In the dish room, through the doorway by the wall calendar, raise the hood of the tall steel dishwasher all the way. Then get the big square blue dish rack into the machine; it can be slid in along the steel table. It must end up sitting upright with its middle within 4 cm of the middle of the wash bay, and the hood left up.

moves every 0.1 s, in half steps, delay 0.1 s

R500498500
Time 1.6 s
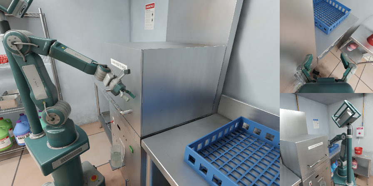C522 R491572409575555463470478407070

B498496497
B492486489
B483473479
B476461470
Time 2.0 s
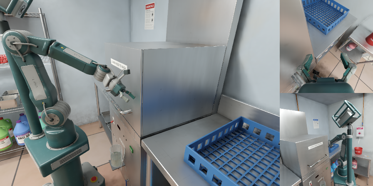C522 R492572401573555460467478408070

B472453464
B470451461
B471454463
B475462468
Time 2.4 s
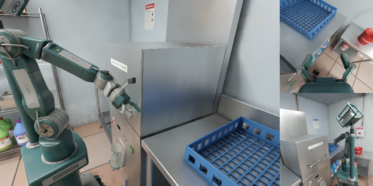C522 R498573364568556453457479412070

B482473476
B490486486
R493494508
hold
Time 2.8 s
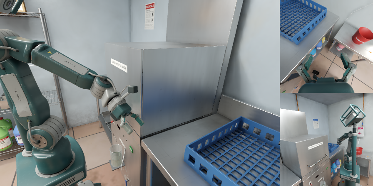C522 R498572350566556450453479414070

hold
hold
hold
hold
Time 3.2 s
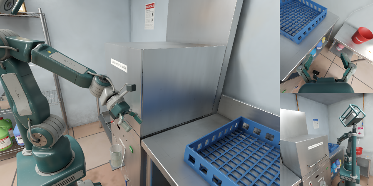C522 R497572351566555449453478415070

hold
hold
hold
R497506523506502499500
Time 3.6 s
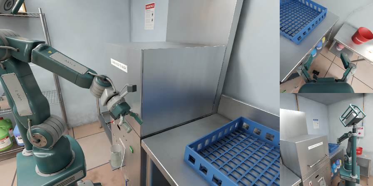C522 R498572351566555450453478414070

R492516549514504499500
R486524575520506500500
R479528593526506498497
R471530603530506497500
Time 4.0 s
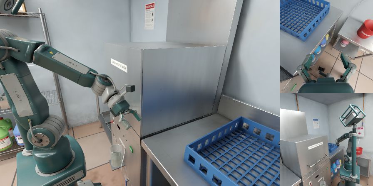C522 R495577366565561455449491414069

R465528604532504497497
R461524603534504497500
R459524603534504499500
R455522602536502498500
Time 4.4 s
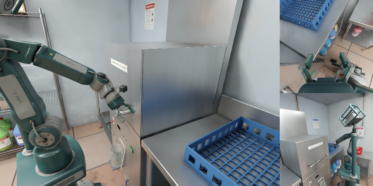C522 R487583389566568468446513417066

R453520602536502498497
R452518601536502498500
R452518601537502500500
R450518601537502500500
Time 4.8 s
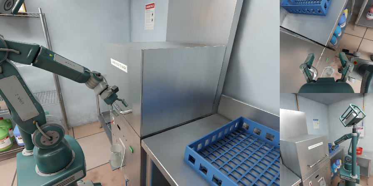C522 R477587411567573485445535424063

R449516601537502500500
R449516601537502502500
R448516599537502502500
R448516599537502502500
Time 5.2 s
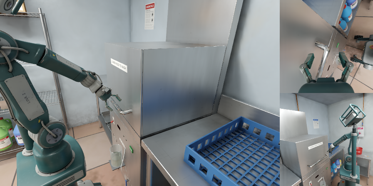C522 R464592435567574506444555439063

R446514600535502502500
R446514600535502502500
R446514598535502502500
R445512596535502502500
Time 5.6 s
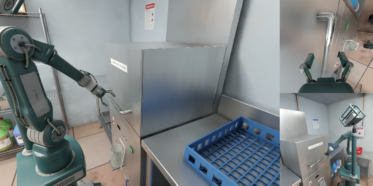C522 R454595454567572520442567454063

R450510589533500503500
R460508570527500502500
R474504549519500502500
R487500523511500502500
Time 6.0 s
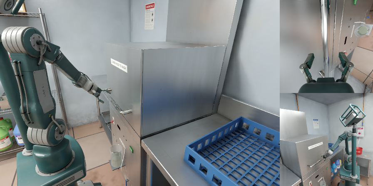C522 R445597470566567533441574468063

hold
R500496498
hold
hold
hold
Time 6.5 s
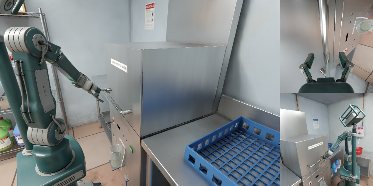C522 R445597470566567534441574469063

R502496498
R503494495
hold
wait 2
R511510504500500500495
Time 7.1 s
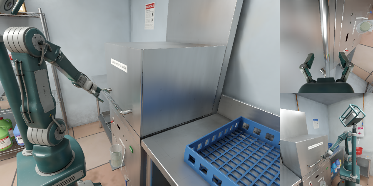C522 R445596470566567534441574469063

R525524511500500500490
R532532515
R532530515502500500496
R529526512
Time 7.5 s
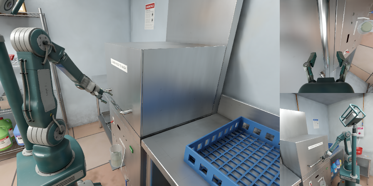C522 R450602473566567534441574469052

R524522509500500500500
R513512505
hold
hold
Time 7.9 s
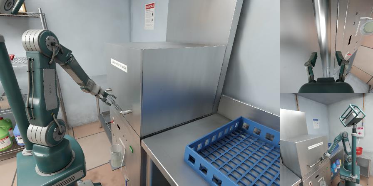C522 R454606475566567534441574469049

R501496496500500500460
R501496496500500500460
R500496498500500500460
R500498498500500500464
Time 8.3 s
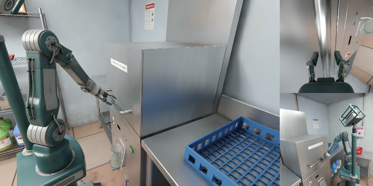C522 R455606475566567534441574469027

hold
R500500498
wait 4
R500496498502500500500
R502492500
R502486500502500498500
R502480500
R502474500503500495500
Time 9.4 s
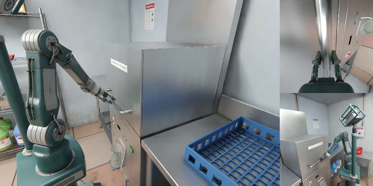C522 R455606475566567534441574469023

R502466498
R502456498503500495500
R502446498503500493500
R502440498505500493500
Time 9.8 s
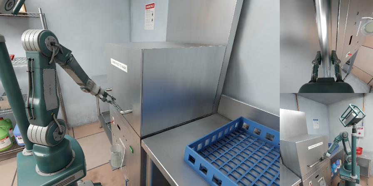C522 R455604475567566535442575470023

R495418495505500493500
R495410495505500493500
R497416495505498493500
R497422495506498490500
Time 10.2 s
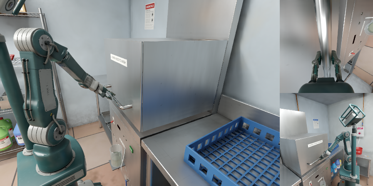C522 R454595475569563535444578471023

R497416495506500490500
R497410495506500490500
R499406494506500489500
R499402494508500488500
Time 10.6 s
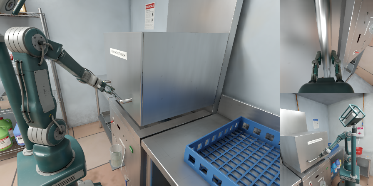C522 R454584475572559537448581473023

R498398492508500488500
R496394493506498490500
R496392493506498490500
R498390490508500488500
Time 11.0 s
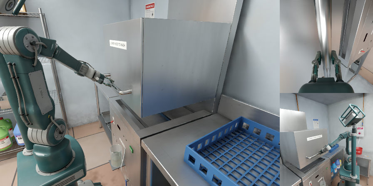C522 R454570475575554539452584475023

R503408493508500488500
R503408493506500490500
R503398493506500490500
R502386491506498490500
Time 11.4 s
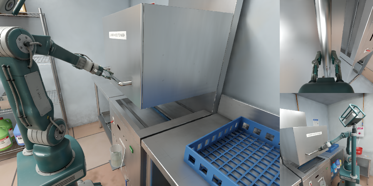C522 R454557475578549540456587477023

R502390491506498490500
R502390489506500490500
R502390489506500490500
R502388489506500490500
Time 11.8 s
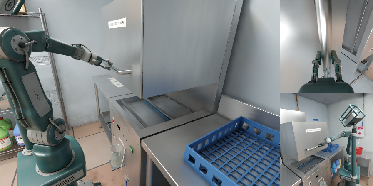C522 R454542475579546541459589479023

R501390487506500490500
R501390487506500490500
R501388487506500490500
R501386485
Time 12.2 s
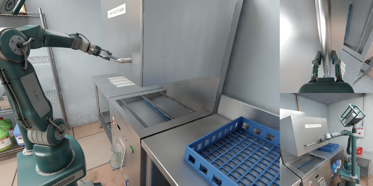C522 R454527475580543541462590480023

R501388485505498493500
R501392485507498492500
R499394484
R499398484505500493500
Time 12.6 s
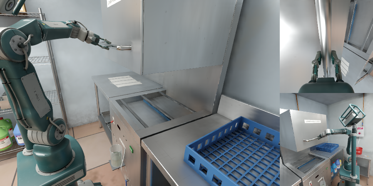C522 R454511474581541542464591481023

R499404484505500493500
R498412482
R498420482
R498428482
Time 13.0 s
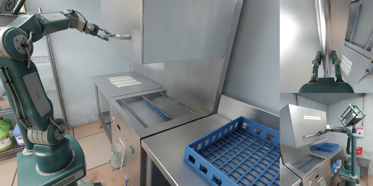C522 R454500474581540542464592481023

R498434482
R498440482
R498446482
R493434479
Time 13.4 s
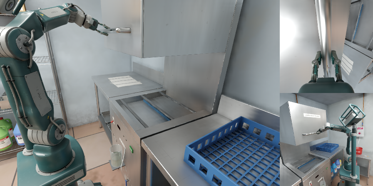C522 R454494474582540542464592481023

R493438479
R493448479
hold
hold
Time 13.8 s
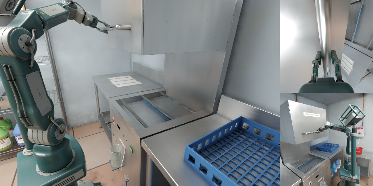C522 R454492474581541541464591481023

R499472484505500493533
R499476488
R499484494
R496498501500498500500
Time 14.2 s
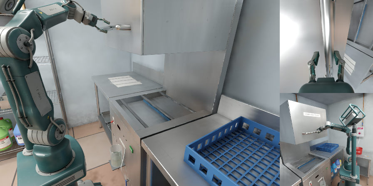C522 R454489473583537542467593483053

R480498494
R460492478
R448494458496498499500
R450504441491494498500
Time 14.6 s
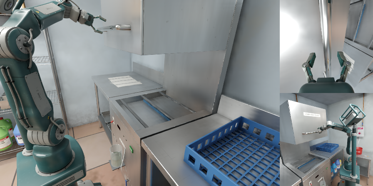C522 R446489469582538543467593481056

R471528424483492496500
R496554417476488493500
R514574423474488491500
R526582433475488489500
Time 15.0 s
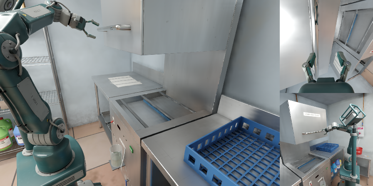C522 R445502452581540543476590463056

R535588445475490487500
R541588454475492487500
R548588465475492487500
R555588470477492487500
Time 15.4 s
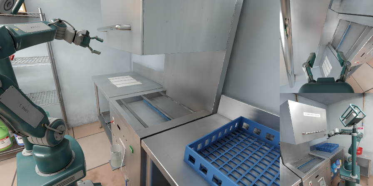C522 R453519444582540542486584447056

R561584472477494487500
R566580475477494487500
R573576478477494489500
R579572477477494489500
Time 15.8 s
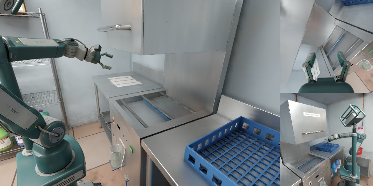C522 R467538438583539539497574433056

R583566476477494491500
R586562473480492492500
R588558471480492494500
R589554468481492496500
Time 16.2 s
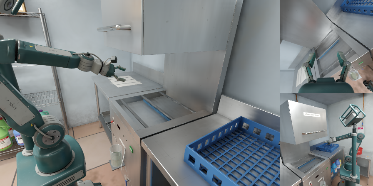C522 R485552433584540538505562422056

R593550465481490498500
R594546463482490500500
R591544459482490502500
R593544455484488501500
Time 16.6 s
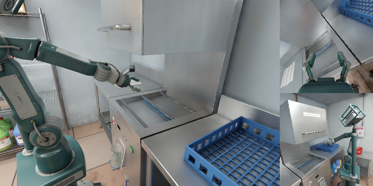C522 R504564425580546538511551415056

R592542453484488503500
R592542451484486503500
R590542452484486501500
R590542452482486502500
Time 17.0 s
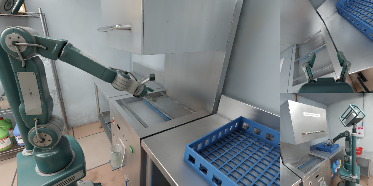C522 R523574415575552541520541411056

R588542452482484502500
R588542452482484502500
R590542454482484500500
R591540458479482498500
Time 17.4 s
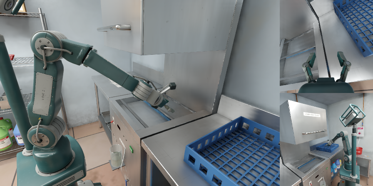C522 R543584405569559542530529409056

R592540461479482496500
R594538463479484496500
R595536465478484495500
R595536467478484495500
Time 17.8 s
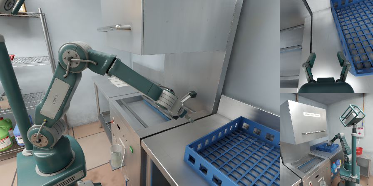C522 R563593396564565541543513411056

R590536470480486494500
R581534470483490496500
R561526472489492496500
R540518479493496497500
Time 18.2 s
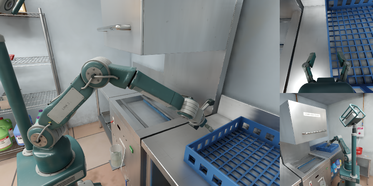C522 R581601390562568538551502414056

R518506490496498499500
hold
hold
hold
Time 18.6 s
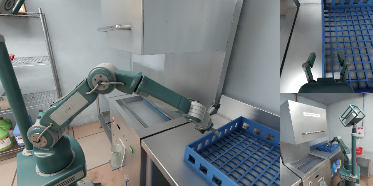C522 R583603388562569538552500415056

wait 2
R497494503
R495494503
R495494503
hold
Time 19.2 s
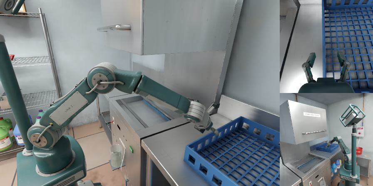C522 R583602389562569538552500415056

hold
R504510507500500500497
R509522514
R514530519
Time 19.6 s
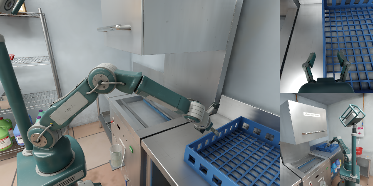C522 R584605390562569538552500415056

R514530519500500498482
R512530518
R509522514
R504510507
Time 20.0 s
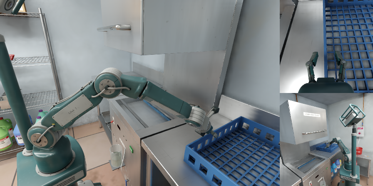C522 R587612394562569537552499415038

hold
R498496500
R498496500502500500462
hold
R496496501500500500500
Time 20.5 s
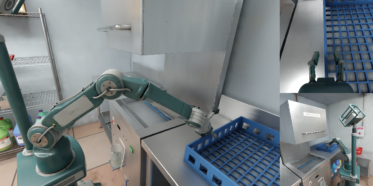C522 R588612394562568538552500415038

R496496501
hold
hold
hold
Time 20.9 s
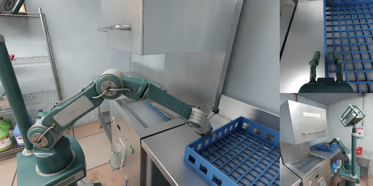C522 R588612394562569538552500415020

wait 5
R498498498
hold
hold
R486498511
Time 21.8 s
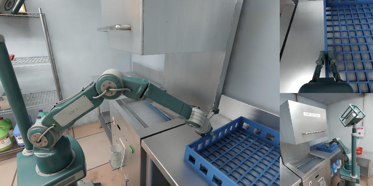C522 R588612394562569538552500415008

R475498526
R460498543
R453498555
R443498568
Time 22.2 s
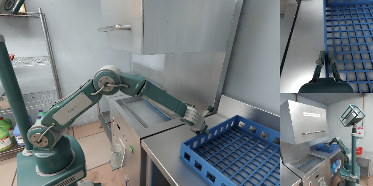C522 R581612401563568537551500414008

R437498575
R434498582
R434498584
R435498586500498500500
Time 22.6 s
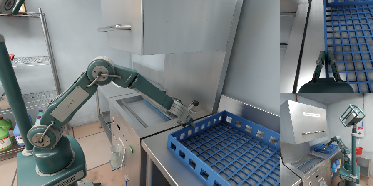C522 R569612418563568537551500414008

R433498588500500500500
R436498590
R438498589
R440496591500498500500
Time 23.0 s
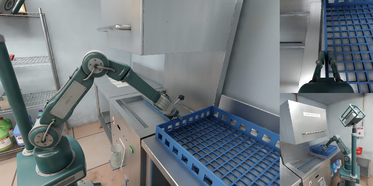C522 R557612436564568536549500413008

R440496591
R441498595
R443498594
R443498596500496500500
